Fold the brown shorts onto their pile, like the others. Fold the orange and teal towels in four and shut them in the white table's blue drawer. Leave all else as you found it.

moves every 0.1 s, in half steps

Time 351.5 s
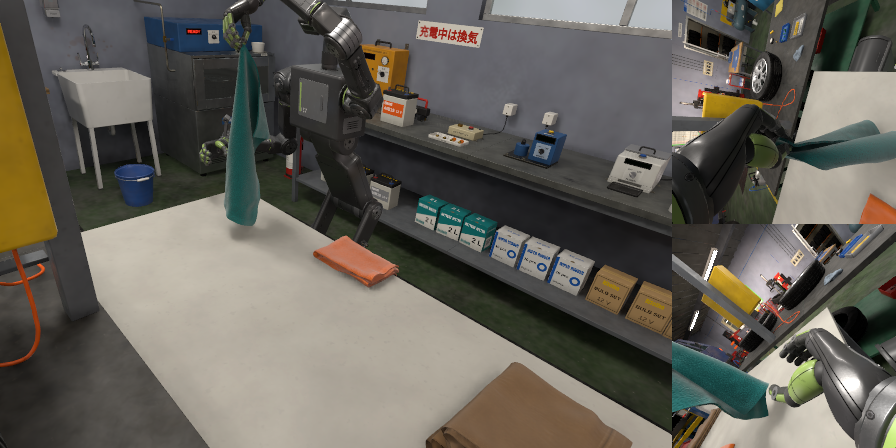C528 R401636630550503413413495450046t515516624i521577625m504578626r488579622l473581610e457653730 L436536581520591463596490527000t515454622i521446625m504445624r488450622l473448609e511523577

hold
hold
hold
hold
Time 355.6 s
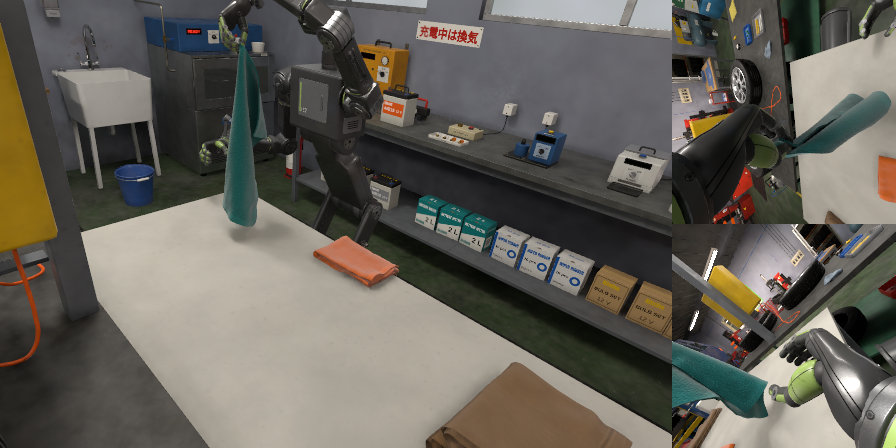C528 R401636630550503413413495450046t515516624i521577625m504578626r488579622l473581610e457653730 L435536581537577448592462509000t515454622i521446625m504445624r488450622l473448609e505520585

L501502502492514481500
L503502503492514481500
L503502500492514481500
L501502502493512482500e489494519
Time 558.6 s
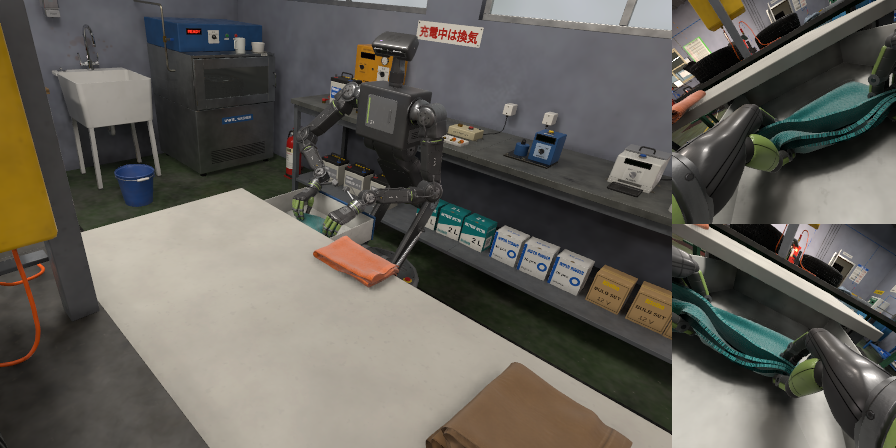C528 R483711656494591458435464433007t515533625i522555625m504556625r487551622l472552609e479655762 L510712627458591492565536567007t516465625i521444625m504442625r487447623l472447609e620675667

Lt502473488i499514494m500508497
Lt503469486i499517493m500509496
R500500500 L501500502t504465483i499519492m501510496
Lt505461479i499521490m501511495r500503499
Lt506458476i499523489m501513494
Lt506456474i499525488
Lm501514494r501503499
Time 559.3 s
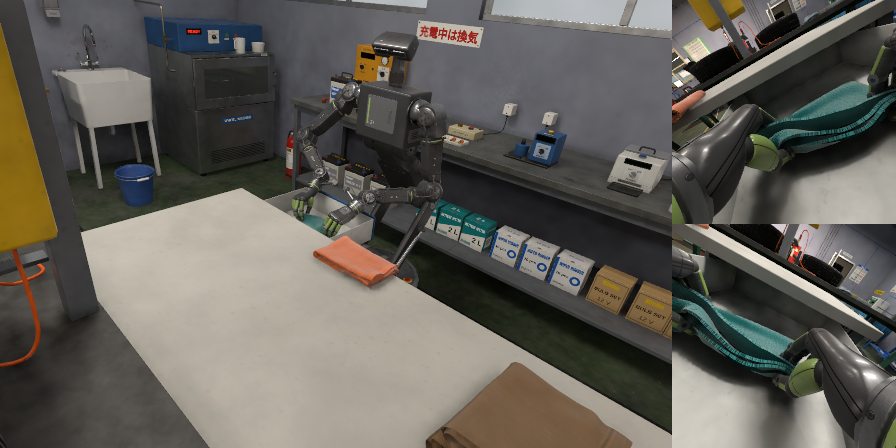C528 R482712656494591458435464433007t515533625i522555625m504556625r487551622l472552609e479655762 L510712627458591492565536567005t516463624i520444625m503443625r486447623l472447609e620675668

Lr502508496l500501500
Lt506456474
Li499526487l500501500
Lm502514493
Ri498488496
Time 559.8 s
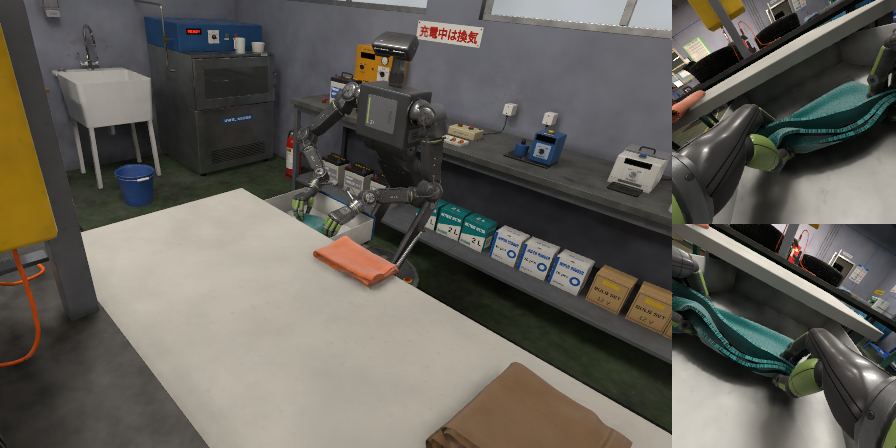C528 R482712656494591458435464433007t515533625i522555625m504556625r487551622l472552609e479655762 L510712627458591492565536567005t516463624i521444626m504443625r487449621l472449609e620675668

R500498500t502521493i498491497m500495498r501500500l500501500 L500498500t504462480i499522490m501512495r501503498l500499500
R500494500t501511497i499498499m500500499r501505500l500506500 L500494500t501481493i500510496m499505498r500497499l500495500
R501492502t500503499i500504500m500503500r500509500l500510500 L501494502t499499499i500499499m499498499r500491500l500492500
Rt500502499i501504500m500504500r500508500l500508500 L501494502t499502500i500498500m500499500
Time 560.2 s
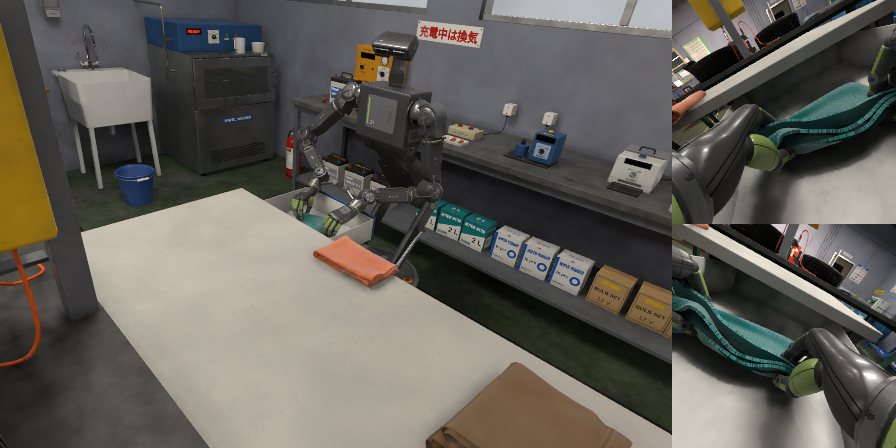C528 R482711656494591458435465433010t515533625i521557626m504558625r487556622l472557609e479655762 L510712627459591492565535567008t516464625i521442626m504441626r487445621l472444609e620675667

R503496500t500498499i500507499m501506500r500508500l500507500 Lt498506499i500494499m500495499r500490500l500492500
R502496499t501499499r500504500 L502494499t498503499i500497499m500497499r500496500
R500494500t501495499i500508499m501507500r500505500l500506500 L502494499t499506499i500493499m500493499r500495500l500493500
Rt500494500i500504501r500505500l500506500 Lt499506500i500495500m500495500r500496500l500494500
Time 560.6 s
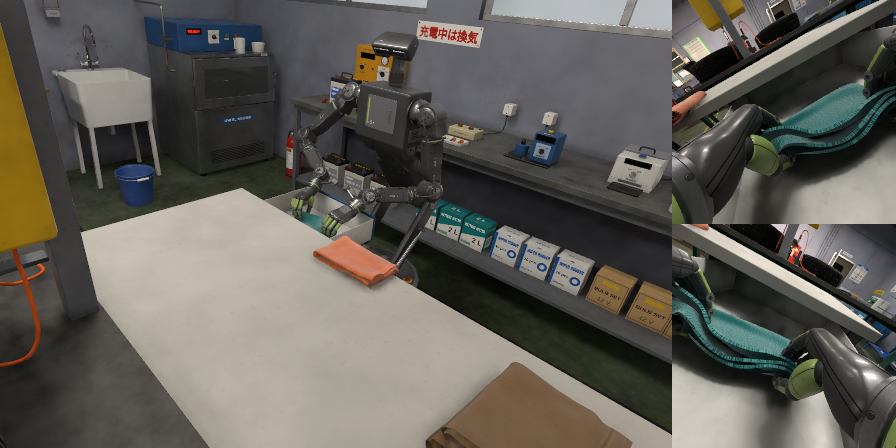C528 R483710656494591458435465433020t515530624i521565624m505565625r487564622l472565609e479655762 L510711627459591492565535567019t515470624i521436625m504436625r487436621l472435609e620675667

R501496502i500503501m499504500r500505500l500506500 L501496502t500506500i500495500m500495500r500495500l500494500
R503496500t500495500i500504500m499504500r500506500l500506500 L501494502t500504501i500496501m500496501r500494500l500494500
R503494500t500497500i500503500 Lt501503500i500496500m500496500l500495500
Rt500497500i500503500m500503500r500504500l500504500 L501496502t501503500i500496500m500496500r500496500l500496500
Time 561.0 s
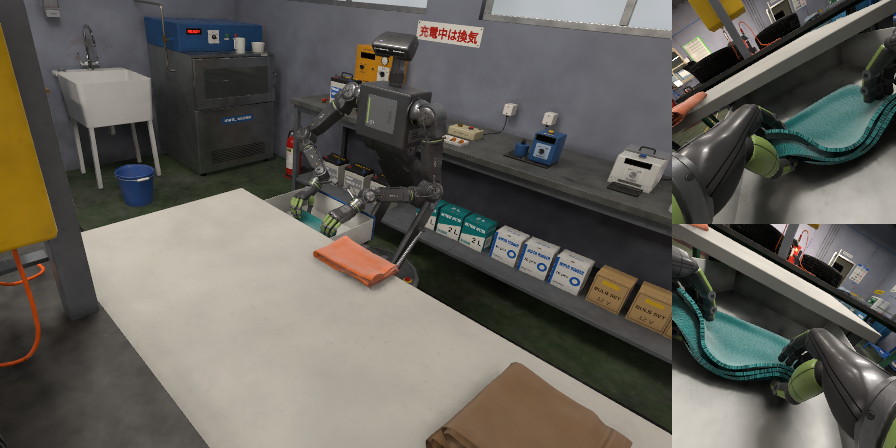C528 R483710656494591458435465433032t515523624i521570625m504570625r487571622l472573609e479655763 L510711627459591492565535567032t515477624i521430625m504430625r487429621l472428609e620675667

R501494502t500496500i500503500m500503500r500504500l500504500 L501494502t500503500i500496500m500496500r500496500l500496500
Ri500504500m500504500 Lt500503500i500497500m500497500r500496500l500496500
Rt500495500i500505500m500505500r500504500l500504500 L503496500t500504500i500496500m500496500r500496500l500496500
R503496500r500503500 L503496500l500497500
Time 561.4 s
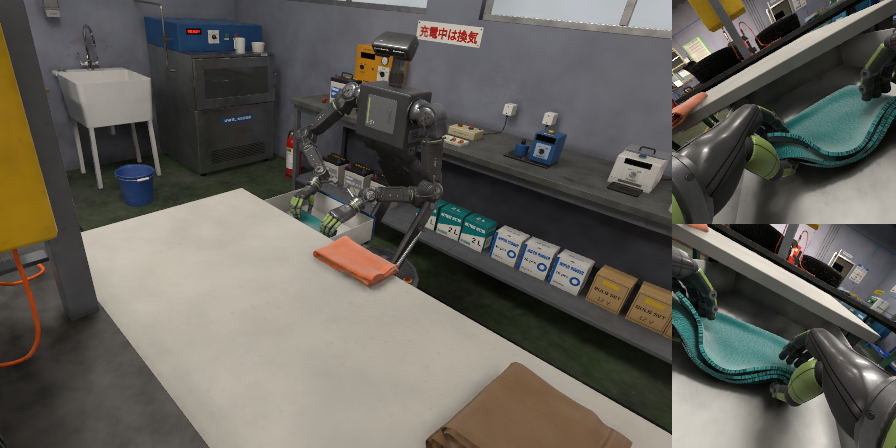C528 R483709656494591458435465433041t515519624i521575625m504575625r487575622l472577610e478654763 L511710627459591492565535567041t515481624i521425625m504425625r487425621l472422609e621675667

R503494500t500495500i500505500m500504500r500505500l501505500 L500494500t500505500i500495500m500495500r500495500l500496500
R501494502m500503500 Li500497500m500497500r500497500
Rt500495500i500505500m500505500r500505500l500505500 L501494502t500505500i500495500m500495500r500495500l500495500
R501496502i500503500m500503500 Li500497500m500497500r500497500l500497500
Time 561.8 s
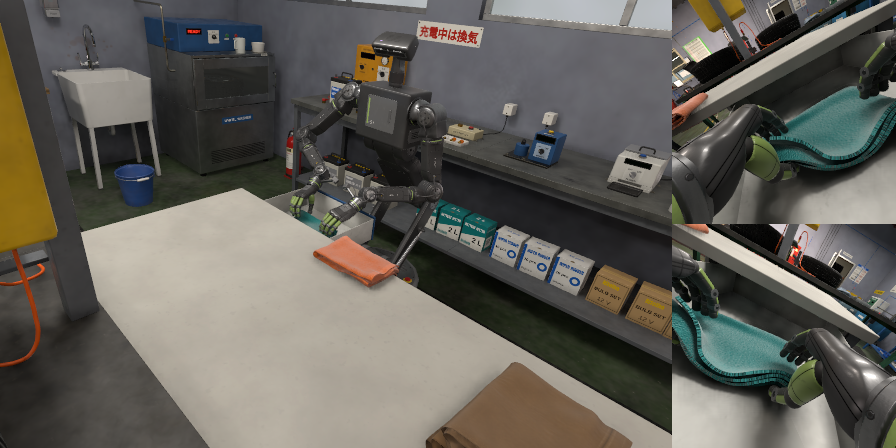C528 R483708656494591458435465433049t515515624i521579625m504579625r487580622l473582610e478654763 L511709627459591492565535567049t515485624i521421625m504421625r487421621l472419609e621675667

R503494500t500495500i500505500m500505500r500505500l500504500 L504496502t500505500i500495500m500495500r500495500l501497500
R504494502t500497500i500503500m500503500r500503500 L504496502t500503500i500497500m500497500r500497500l500498500
R503496503t500495500i500505500m500505500r500505500l500505499 L503496503t500505500i500495500m500495500r500495500l500495499
R504496505t500497500i500502500m500503500r500503500l500502500 L503496503t500503500i500497500m500497500r500497500l500497500
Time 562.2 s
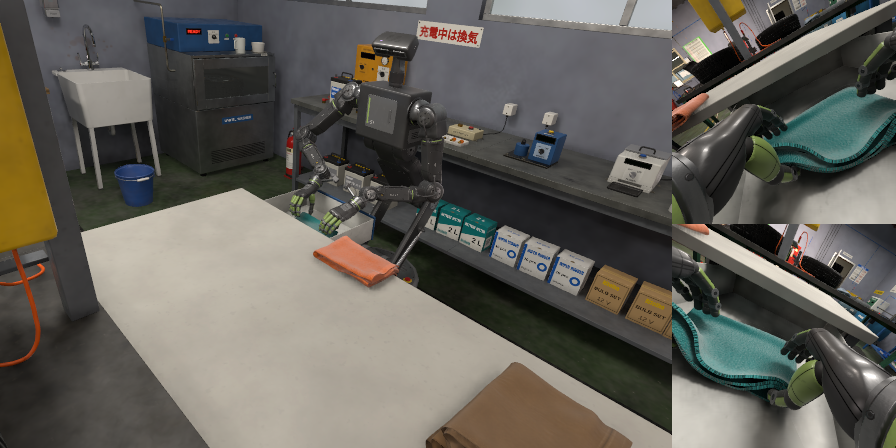C528 R483708657494591458435465433061t515509624i521585625m504585625r487586622l472588609e478654763 L511709628459591492565535567061t515491624i521415625m504415625r487415621l472413609e621675667

Rt500494500i500505500m500506500r500505500l500505499 L504494505t500506500i500494500m500494500r500494500l500495499
R504496505t500497500i500502500m500503500r500502500l500502500 L505494503t500503500i500497500m500497500r500497500
R504494505t500494500i500506500m500506500r500506500l500504498 L505496503t500506500i500494500m500494500r500494500l500495498
R503494503t501497500i500503500m500502500r500503500l500502499 L505496503t500503500i500497500m500497500r500497500l500497499
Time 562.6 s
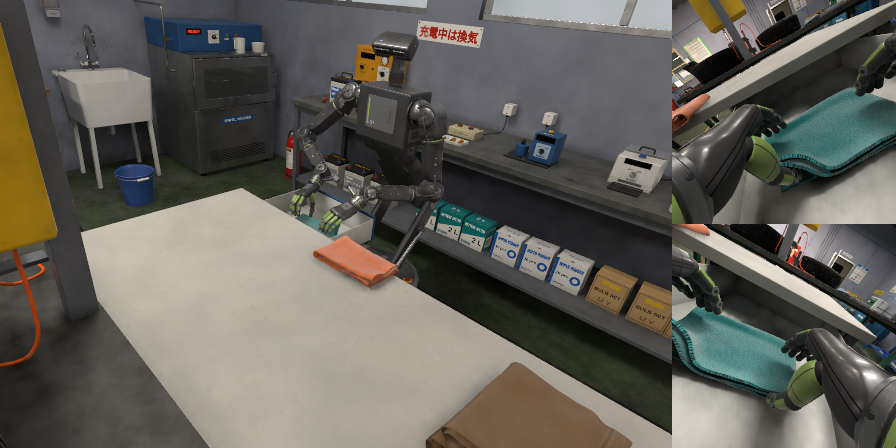C528 R484707657494591458435465433072t514503624i521590625m504590625r487591622l472592608e478654764 L512708628458591492565536567072t515496624i521410625m504410625r487409621l472408608e622675668

R503494503t501494500i500506500m500506500r500506500l500505498e493494498 L503494503t500506500i500495500m500494500r500494500l500495498
R504494502t500497500i500503500m500503500r500503500l500503499 L503494503t501504500m500497500r500497500l500498499
R504494502t500494500i500506500m500506500r500506500l500505498 L503494503t501506500i500494500m500495500r500495500l500496498
R505492503t500497500i500503500m500503500r500503500l500502499 L505494503t500503500i500497500
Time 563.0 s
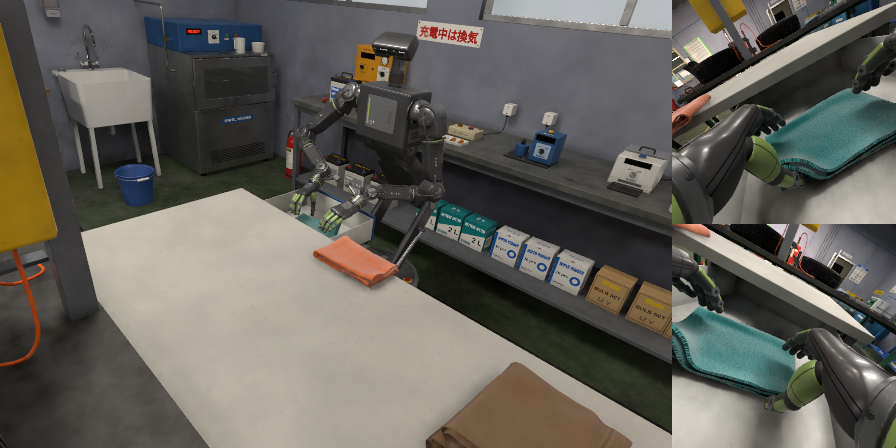C528 R484706658494591458435465433083t515497624i521596625m504596625r487597622l472597606e477653764 L512707629459591492565535567084t515503624i521403625m504404625r487403622l473405607e622675668

R504492505t500495500i500505500m500505500r500505500l500504498 L505492503t500505500i500495500m500495500r500495500l499494497
R503494503t500497500i500503500 Lt500503500i500497500
R504494502t500495499i500505499m501506500r500506500l500504498 L503494503t500505499i500495499m500494500r500495500l499494497
R504494502 L503494503
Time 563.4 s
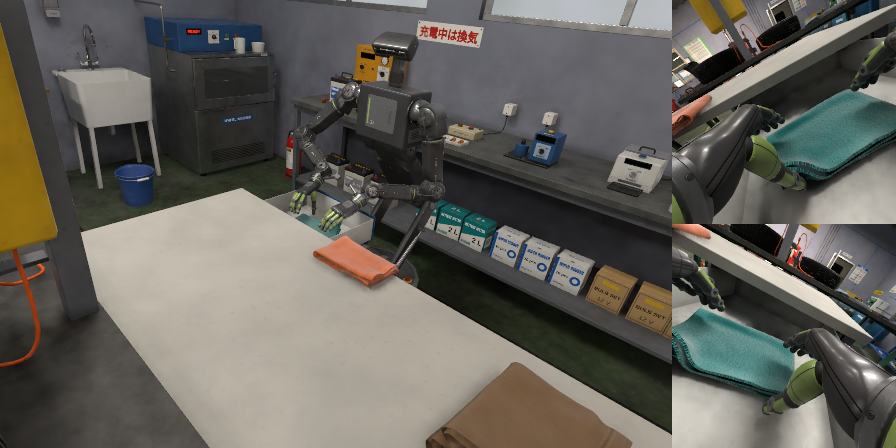C528 R485705658494591458435465433094t515492624i521602625m504602625r487602622l472601604e477653764 L513706630459591492565535567095t515508624i521398625m504398625r487398622l472401605e623675668

R504492505 L504492505
R504492505t500499500 L505492503
L504494502
hold
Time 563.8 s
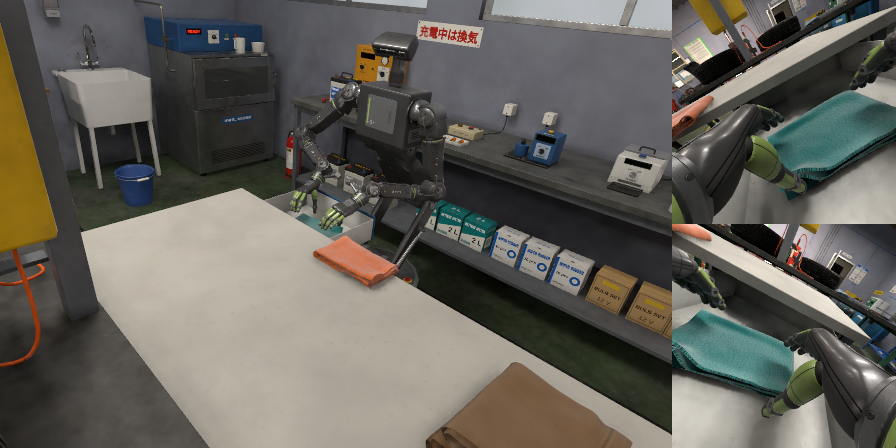C528 R486704659494591458435465433096t515489623i521604625m504604625r487605622l472603603e477653765 L514705630459591492565536567096t515510623i521396624m504395625r487396622l472397603e624675669

hold
R508494506t500499500i500501500m500501500l500501499 L508494509t500501500i500499500m500499500r500498500l500499500
R516488513498500501500t500498500i500502500m500502500r501502500l500502499 L514490517t500502500i500498500m500498500r500497500l500499499
R518480516 L515480519498500501500
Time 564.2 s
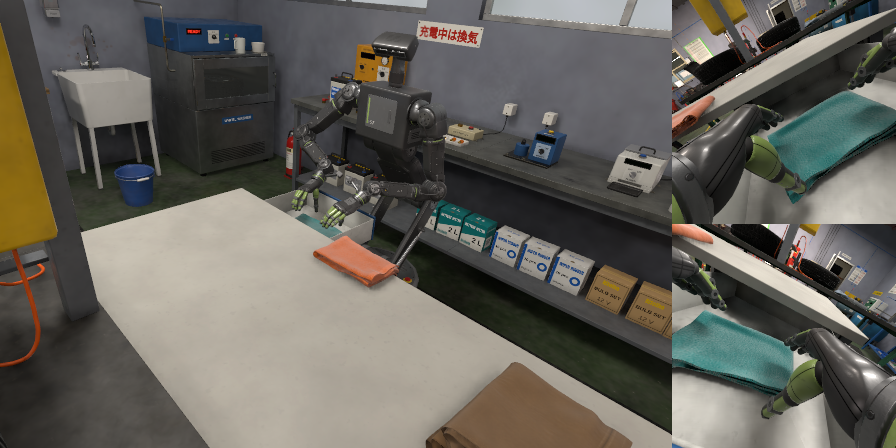C528 R488703661493590458435464433096t515488623i521605624m504606625r488606622l472603603e477653766 L515703632458591492565536567096t515511623i522395624m504394625r487393622l472398604e625675670

R514472514500500503500 L514470514
R509458508498500504500 L510460510497500503500
R505450503497500503500 L505450506495500504500
R502448499495500504500e487486500 L504448502495500504500
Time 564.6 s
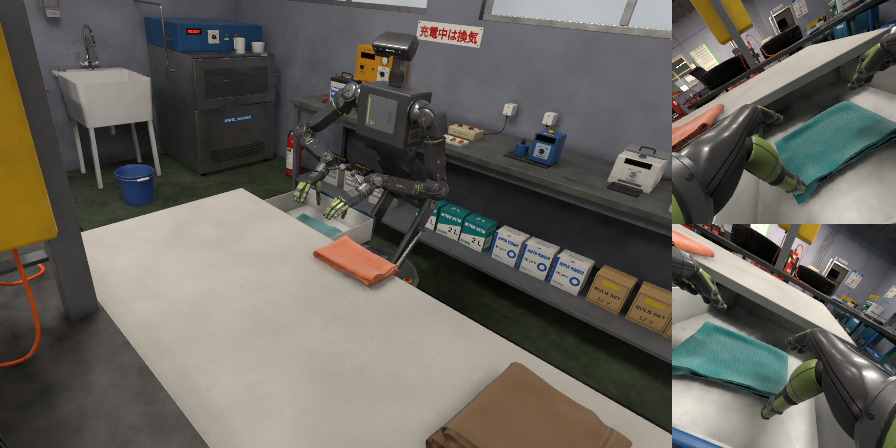C528 R489693663491590456436461434096t515488623i521604625m504606625r488607622l472604602e476651768 L517694634456589489564539566096t515512623i521396625m504394625r487393622l472399604e627674672

R500450497494500508500e487486497 L502448499494500505500
R501452494494500508500 L501448494494500508500
R500452490492500506500 L501450492494500508500
R500452487492500506500 L500452490492500506500e500498482
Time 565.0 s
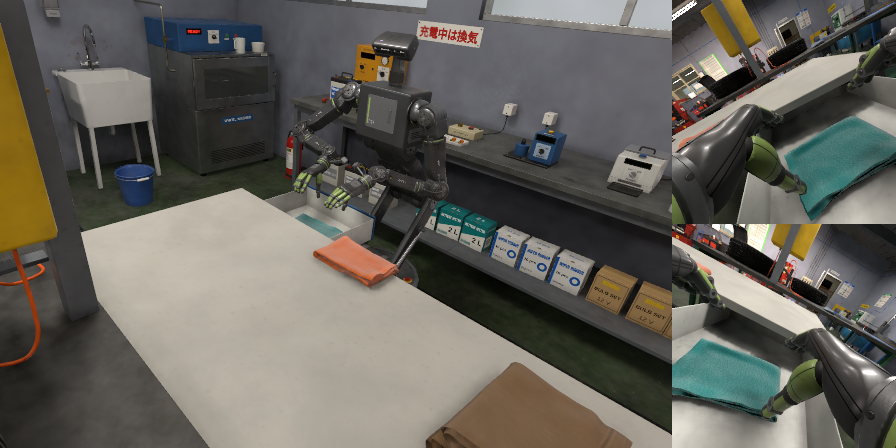C528 R489683661486586452438454436096t515488623i521604625m504606625r488607622l472604602e474649767 L517683633452586485562545564096t515512623i521396625m504394625r487393622l472399604e628674670

R500452487491500508500 L500452490491500508500e502498483
R500454484490500510500 L500454487490500510500e504500489
R498456481489500512500 L500456484489500512500e504500492
R496458480489500512500 L498458481489502512500e502498490
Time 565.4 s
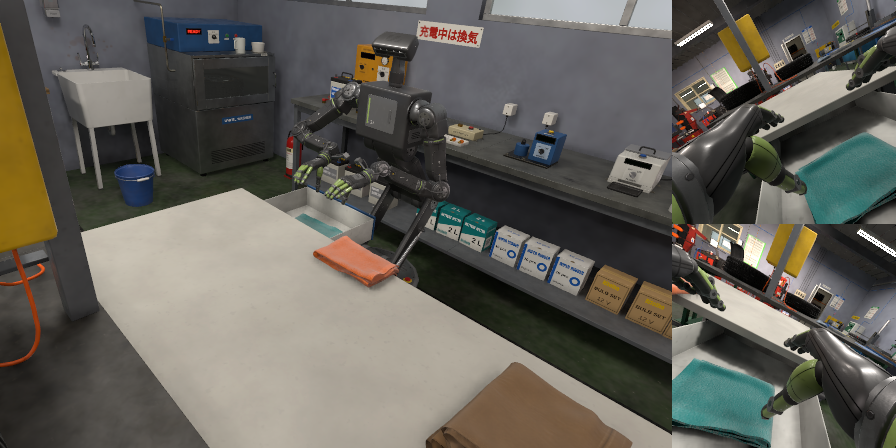C528 R488673657480581445442445440096t515488623i521604625m504606625r488607622l472604602e474649765 L516673629446581478558555560096t515512623i521396625m504394625r487393622l472399604e628674667

R496464480490500510500 L496464480490502510500e500498490
R498472481491500508500 L499472483491500508500e500498490
R499478486492500506500 L500478487492498506500
R499486493 L499486493
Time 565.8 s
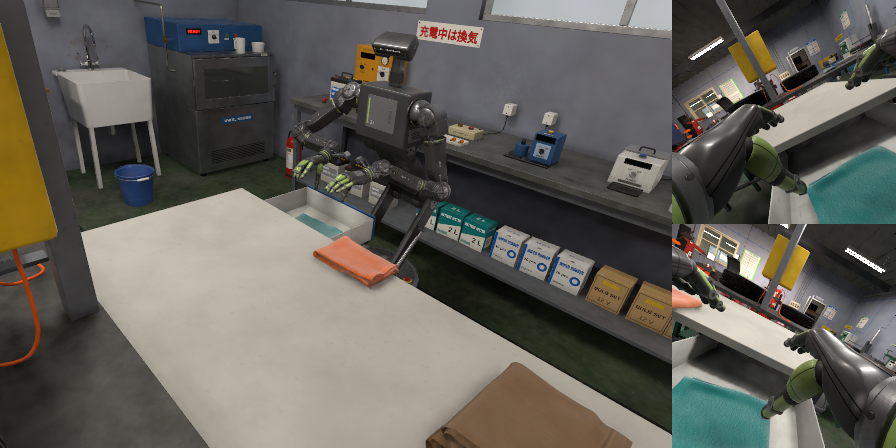C528 R487667653476576440445438443096t515488623i521604625m504606625r488607622l472604602e474649762 L516667625441577474555561557096t515512623i521396625m504394625r487393622l472399604e628673665

hold
hold
hold
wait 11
B500504500
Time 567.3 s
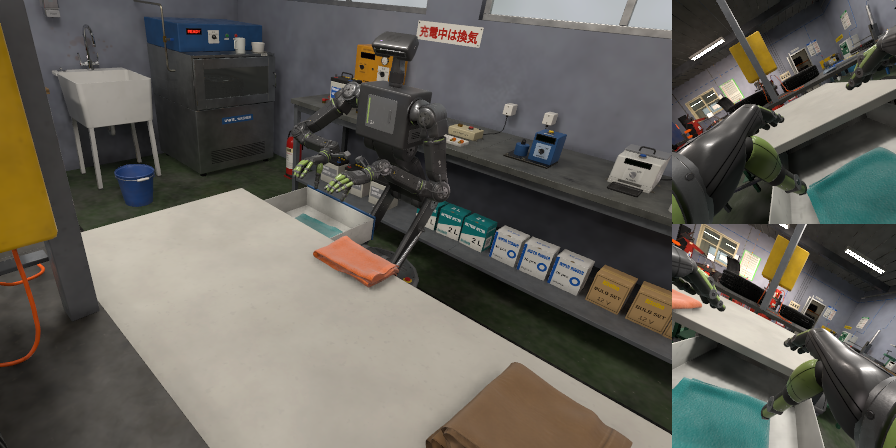C528 R487667653476576440445438443096t515488623i521604625m504606625r488607622l472604602e473649762 L516667625441577474555562557096t515512623i521396625m504394625r487393622l472399604e628673665

B500513499
B499526498
B499538498
B499548498
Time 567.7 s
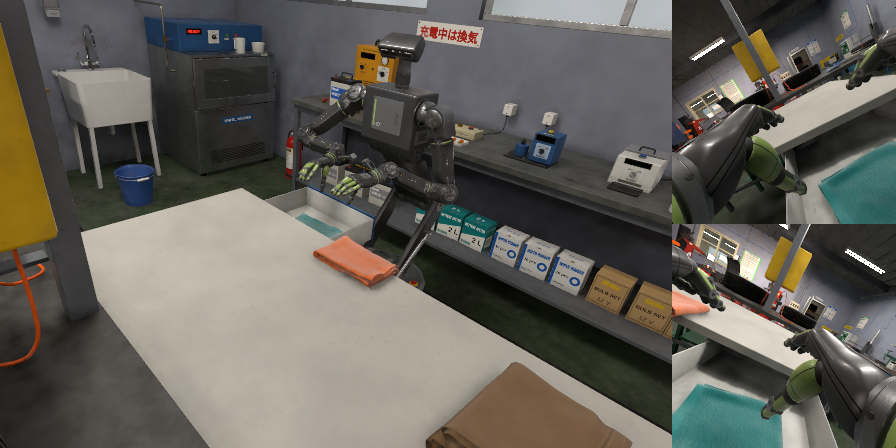C528 R496667645475576440445438444096t515488623i521604625m504606625r488607622l472604602e481650755 L524667617441577474555562556096t515512623i521396625m504394625r487393622l472399604e635673658

B499555497
B498558497
B498558497
B498555497
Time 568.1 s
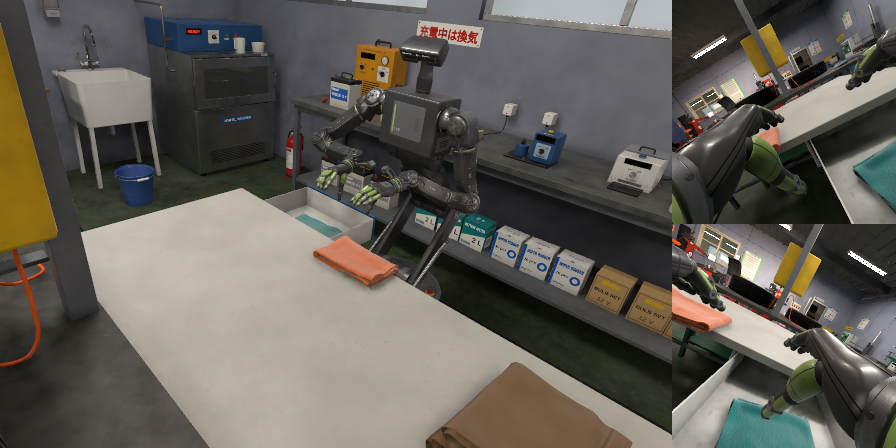C528 R514667627475576441445438444096t515488623i521604625m504606625r488607622l472604602e499649739 L542667599441577475555562556096t515512623i521396625m504394625r487393622l472399604e652673640

B499549497
B499540498
B499530498
B500517499
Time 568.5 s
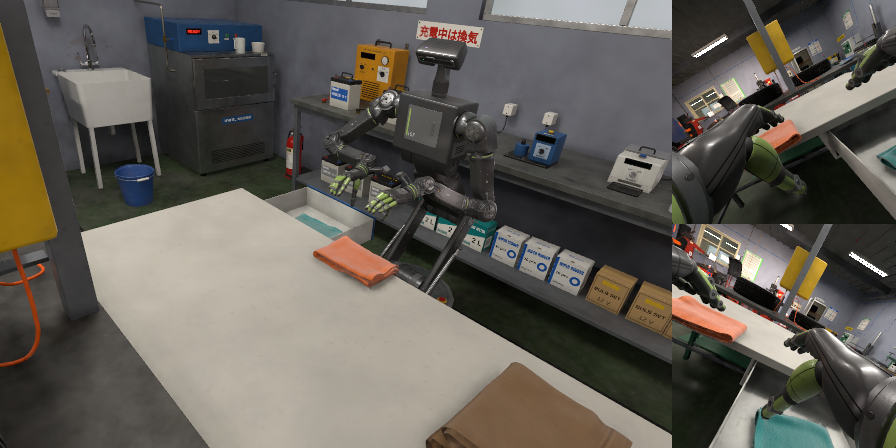C528 R526667616474577441444438444096t515488623i521604625m504606625r488607622l472604602e513649727 L553667588441576475556562556096t515512623i521396625m504394625r487393622l472399604e665673627

hold
hold
hold
hold
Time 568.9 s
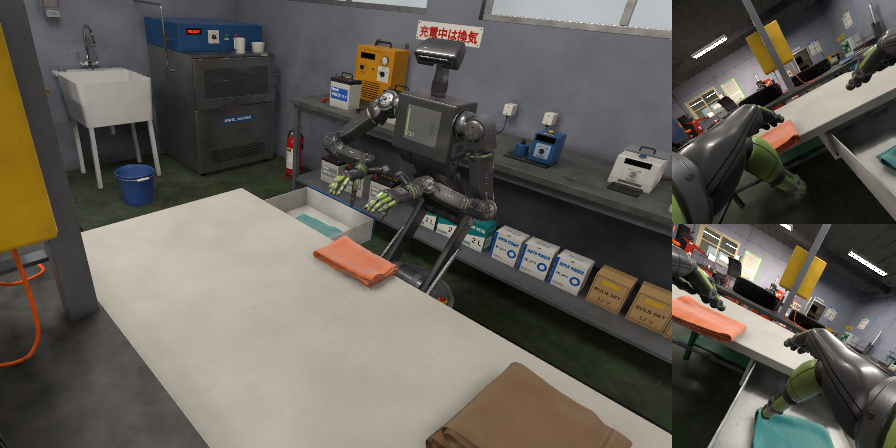C528 R524667617474576441444438445096t515488623i521604625m504606625r488607622l472604602e513649726 L552667589441577475556562555096t515512623i521396625m504394625r487393622l472399604e665674626

hold
hold
hold
hold
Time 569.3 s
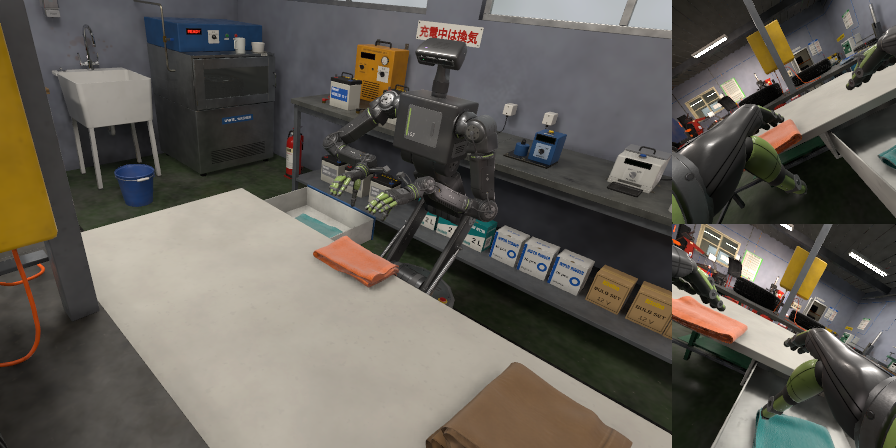C528 R525667616474576441444438445096t515488623i521604625m504606625r488607622l472604602e514649726 L553667588441577475556562556096t515512623i521396625m504394625r487393622l472399604e666673626

hold
hold
hold
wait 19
R512498490498500501500 L512498490498500501500
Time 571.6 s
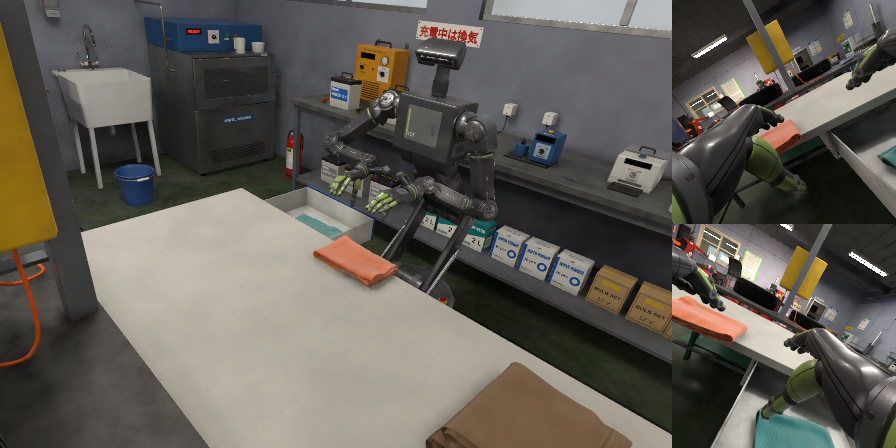C528 R525667616474576441444438445096t515488623i521604625m504606625r488607622l472604602e514649726 L553667588441577475556562556096t515512623i521396625m504394625r487393622l472399604e666673626

R525500476497500503500 L525500476497500503500
R536502465495498504500 L536502465497500505500
R539504456495498507500 L539504456495498507500
R540506448494500508500e527524443 L541508449492498506500
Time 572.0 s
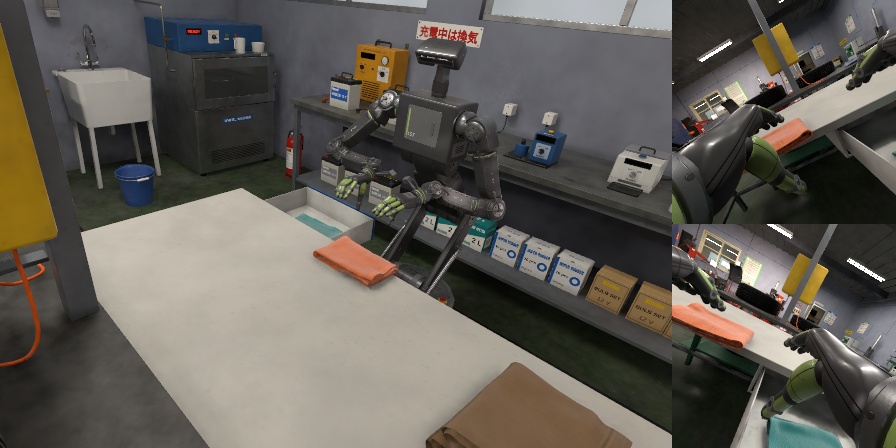C528 R532668609473574438447435446096t515488623i521604625m504606625r488607622l472604602e518654718 L559668581438574472554565554096t515512623i521396625m504394625r487393622l472399604e674671623

R539508444492500506500e529520441 L540510445492500506500
R536510443492498506500e531518444 L536512443492500506500
R530512446492498506500e531516450 L531514444492498506500
R527514448492498506500e531512453 L526514447494498508500
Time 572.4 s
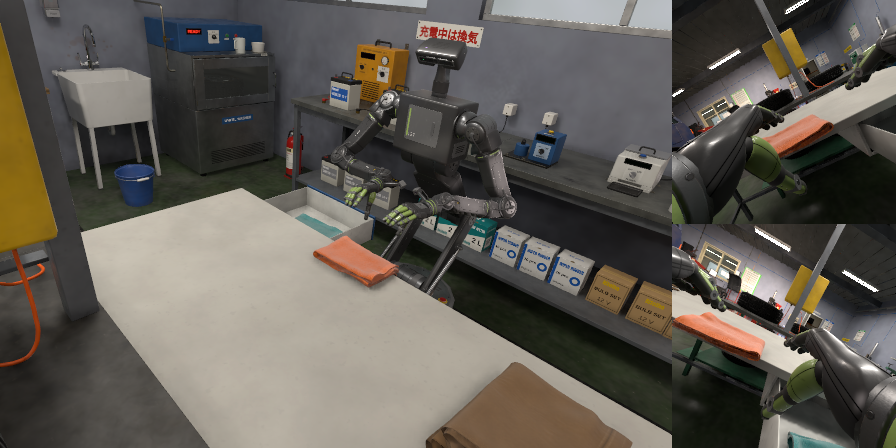C528 R539670596469569434450429449096t515488623i521604625m504606625r488607622l472604602e525659705 L567671568435569468550571551096t515512623i521396625m504394625r487393622l472399604e682667621

R523516449494498505500e529510454 L523516449494498508500
R516518447494500505500e529506457 L517518449492500506500
R510520447492500506500e529504457 L512520446494500505500
R505522444492500506500e528500455 L505522441494500505500
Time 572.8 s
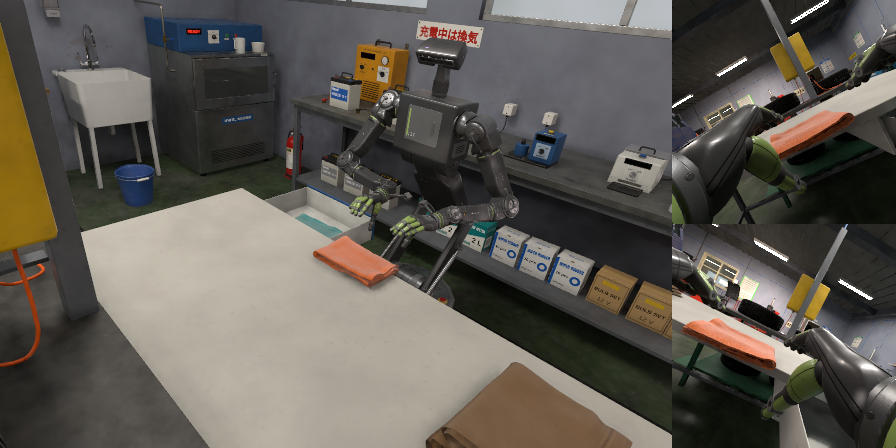C528 R543674584466564431454425453096t515488623i521604625m504606625r488607622l472604602e532660695 L571675556432564465546575547096t515512623i521396625m504394625r487393622l472399604e682666619

R499528443492500506500 L499528440492500506500
R493528446494500505500 L495526444492498506500
R490526451494500505500 L491524450494498505500
R489520459495500504500 L489520459495500504500
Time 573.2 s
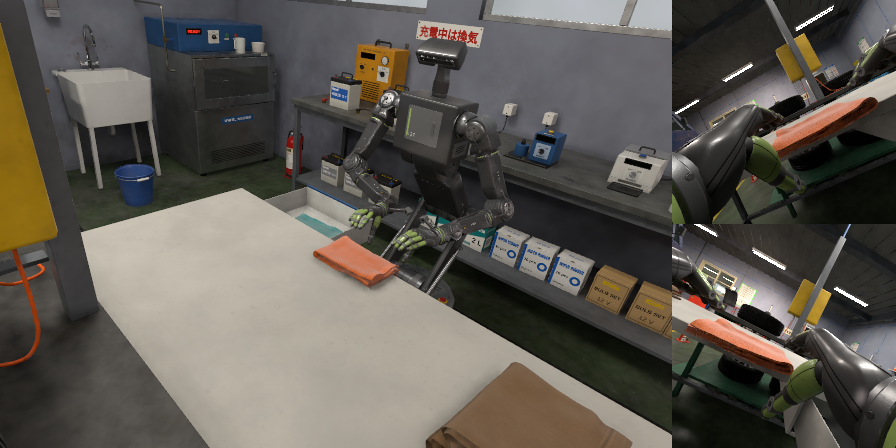C528 R541681571463559428458420457096t515488623i521604625m504606625r488607622l472604602e538659685 L570681543429559461542580544096t515512623i521396625m504394625r487393622l472399604e676667615

R491516471497498503500 L493516470497500503500
R494508487 L496508485
R497500500498500501500 L499500498
hold
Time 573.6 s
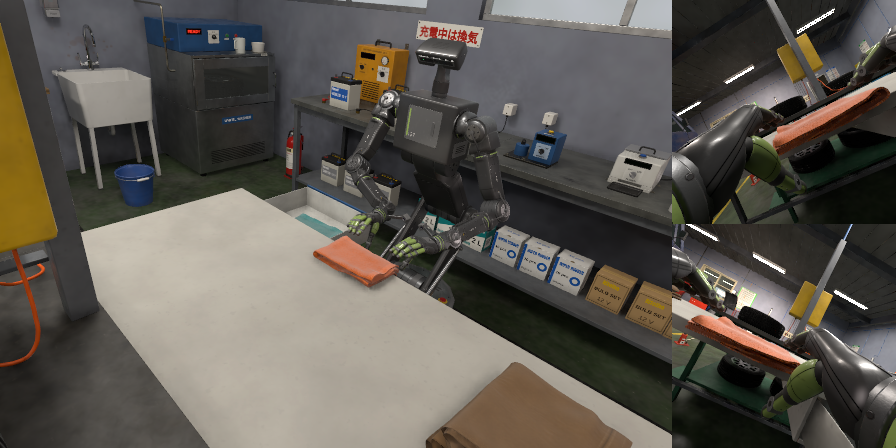C528 R540683566463557427459419458096t515488623i521604625m504606625r488607622l472604602e540659682 L569684538428557461541581543096t515512623i521396625m504394625r487393622l472399604e672668613

hold
hold
R501498502
hold
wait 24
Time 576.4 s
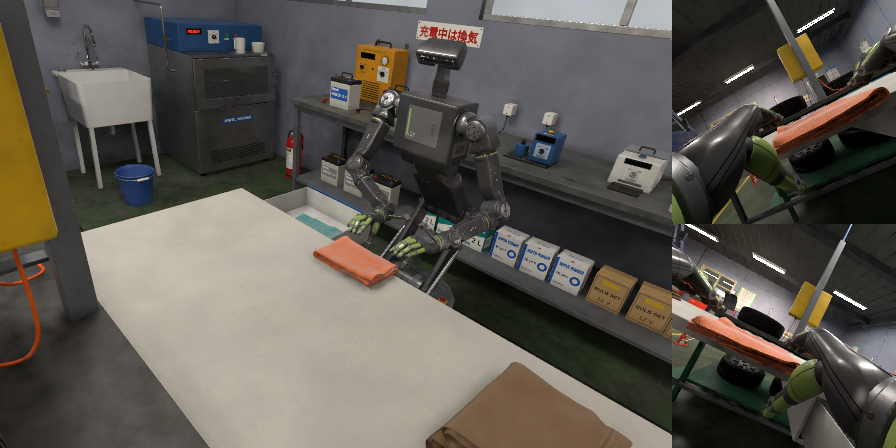C528 R540683567463557427459419458096t515488623i521604625m504606625r488607622l472604602e540659682 L569684539428557461541581543096t515512623i521396625m504394625r487393622l472399604e672668613

R495496497 L492496499498500501500
R485494489 L482494491
R476494478 L476492481
R470496471e494474468 L471494472
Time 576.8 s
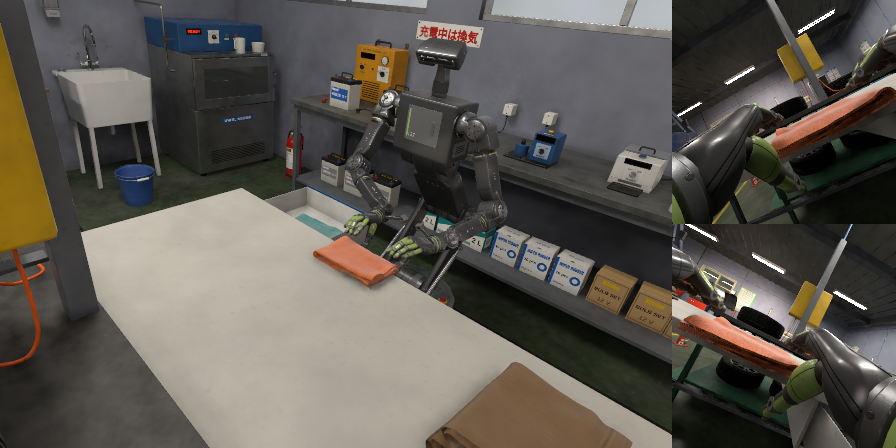C528 R536683563463557427459419458096t515488623i521604625m504606625r488607622l472604602e540657679 L565683535428557460541581542096t515512623i521396625m504394625r487393622l472399604e669668611

R467496468e490466461 L466494466
R463494466e497468463 L465492464
R464494467e506476466 L466490466
R468492469 L468490469
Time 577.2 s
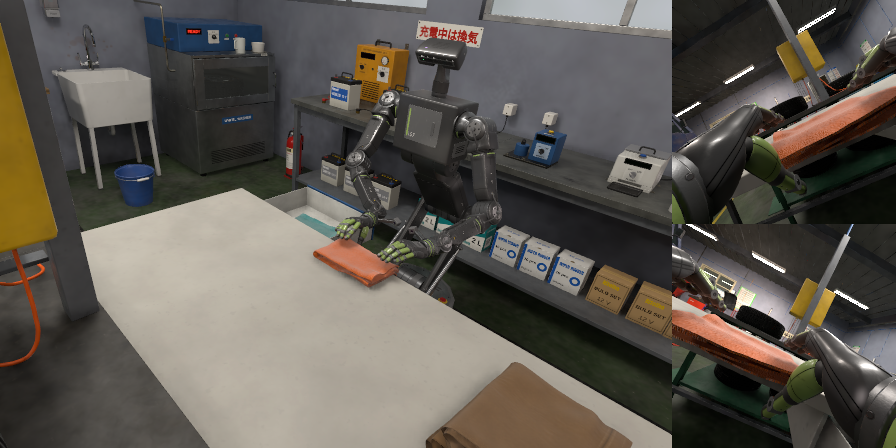C528 R528682555463557427459419458096t515488623i521604625m504606625r488607622l472604602e540650672 L557682527428557461541581542096t515512623i521396625m504394625r487393622l472399604e661666603

R474492475 L474492475
R480492483 L480492483
R487492490 L488492489
R493490495t500503501i500499500m500499500r500497500l500498501 L493490495t500498501i500501500m500503500r500503500l500498499
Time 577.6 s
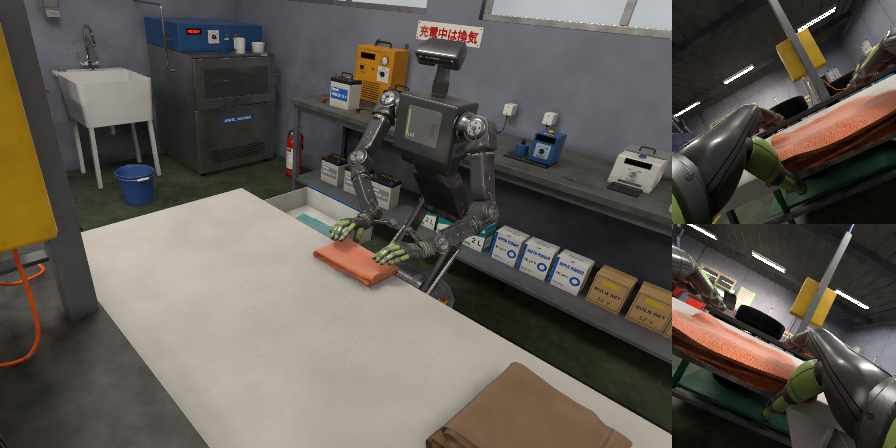C528 R524681550463557427459419458096t515488623i521604625m504606625r488607622l472604602e541648667 L553681523428557461541581542096t515512623i521396625m504394625r487393622l472399604e655665599

R497490500t500508502i500497501m500498500r500493500l500495503 L497488500
R500490503t500505501i500498500m500495500r500496500l500498501 L500490503t500495501i500502500m500505500r500505500l500501500
R501492504t500510503i500497501r499495500l500496502 L501492504t500488503i500501500m500501500r500505500l500503502
R502494506t500522503i499490502m500493501r499496500 L502494506t500495501i500498499m500504500l500501501
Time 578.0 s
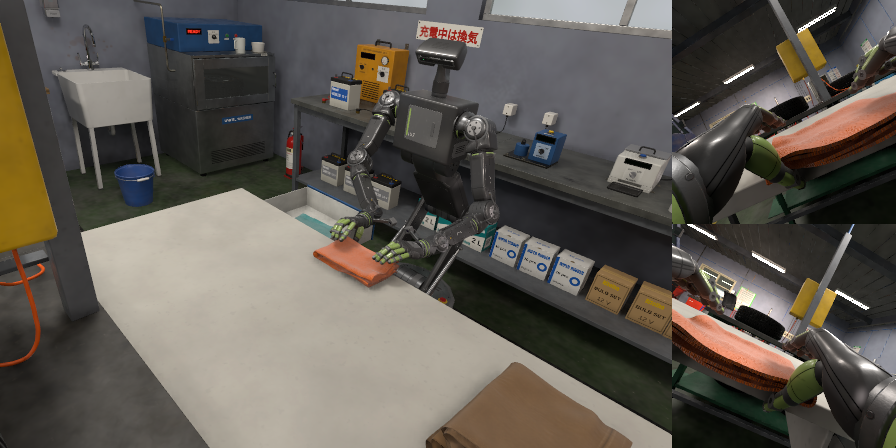C528 R524679550463557427459419458086t515498626i521597627m504601625r487600622l472597606e541647667 L553680523428557461541581542089t515505625i521404627m504398625r487399622l472400605e656664598

R502494506t500500499i500501498m500496500r500498500 L504494505t500499500i500497499m500504500r500503500l500499500
R502494506t500491498i500503498m500495500r500497500l500499500 L504492505t500503499m500505500r500505500l500502501
R501492504i500503498 Lm500505500l500504502
R502494506t500502500m500499500r500495500l500499500 L502494506i500502498m500505500r500505500l500503501
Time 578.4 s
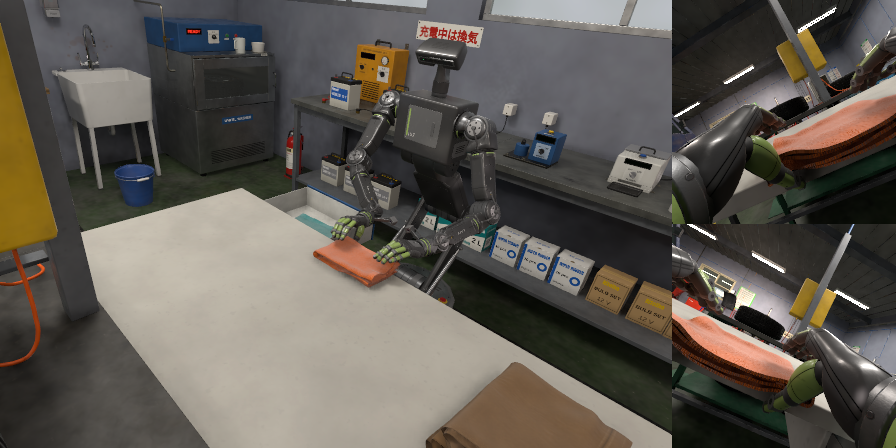C528 R525679551463557427459419458087t515494625i521597625m504596625r487596622l473593608e540648668 L553679523428557461541581542088t515507624i521404627m504404625r487405622l472402606e657664598

R502494506t501522502i500491502m500496500 L502494506i500503498m500505500l500503501
R504494505t500508500i500495500m500495500r500496500l499500500 L504494505t500492501i500495499m500502500r500501500l500502501
R504494505t500497499m500495500r500496500 L504494505t501475502i500502502m500506500r500502500l500503502
R502494506t500499498m500495500r500496500l499499500 L502494506t500490500i500508499r500505500l500507503
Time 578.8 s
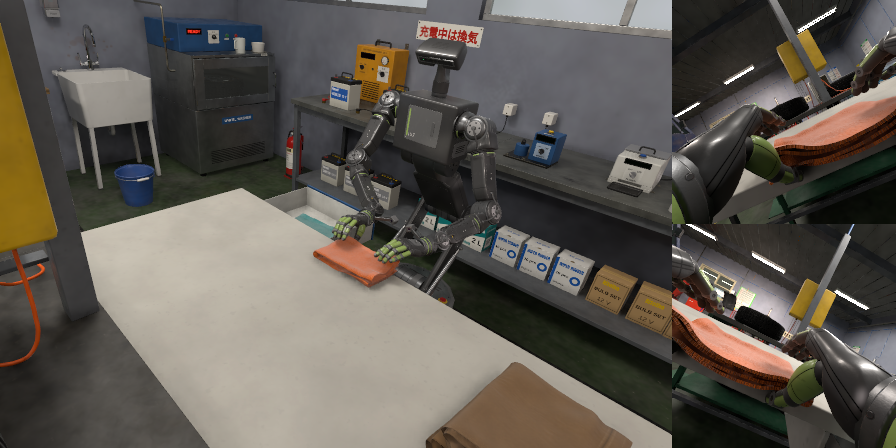C528 R526678552463557427459419458072t515503625i521591626m505591625r487590622l473589609e540648669 L554679524428557461541581542071t516493626i521405627m504410625r487408622l472406607e658664599

R502494506t500499499i500497500m499495500r500496500 L502494506t500496499i500506499m500505500l500503501
R502494506t500506499i500496500m499495500r500496500l500498500 L501492504t499510498i500501497m500505500r500505500l500505501
R502494506i500496500m500496500r500496500 L503494503t500505500i500501499m500501500r500504500
R502494506t500505500i500496500m500495500r500496500l499501499 L504494505t500487500i500504501m500503500r500504500l499502500
